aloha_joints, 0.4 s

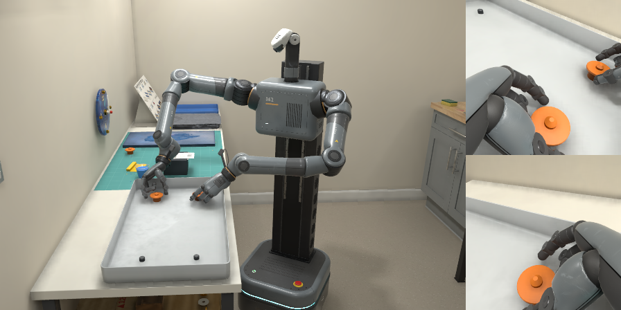R joints 79 90 -108 100 -147 19 -39, 599 -364 31, 43 52 -74, 69 -71 -10, 43, tips 17 5 124, 27 87 125, 6 44 75, -13 40 67. L joints 48 20 -56 85 -142 45 -101, 521 -202 25, -13 -67 -73, -99 7 11, 43, tips 17 -5 124, 27 -86 125, 6 -44 75, -13 -40 67. Torso joints 605. Base. Camera 1853 608 764, -84 -42 -34, -45 90 0
[0.841, 0.355, -0.983, 1.475, -2.473, 0.792, -1.757, 0.45, 0.017, -0.005, 0.124, 0.027, -0.086, 0.125, 0.006, -0.044, 0.075, -0.013, -0.040, 0.067, 1.376, 1.566, -1.888, 1.753, -2.574, 0.325, -0.676, 0.45, 0.017, 0.005, 0.124, 0.027, 0.087, 0.125, 0.006, 0.044, 0.075, -0.013, 0.040, 0.067, 0.605, 0.000, 0.000, 0.000]

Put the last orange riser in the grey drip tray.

[0.881, 0.367, -0.960, 1.524, -2.452, 0.858, -1.733, 0.45, 0.017, -0.005, 0.124, 0.027, -0.087, 0.125, 0.006, -0.044, 0.074, -0.013, -0.040, 0.066, 1.557, 1.658, -2.017, 1.771, -2.306, 0.307, -0.925, 0.45, 0.017, 0.005, 0.124, 0.027, 0.087, 0.125, 0.006, 0.044, 0.074, -0.013, 0.040, 0.067, 0.605, 0.000, 0.000, 0.000]
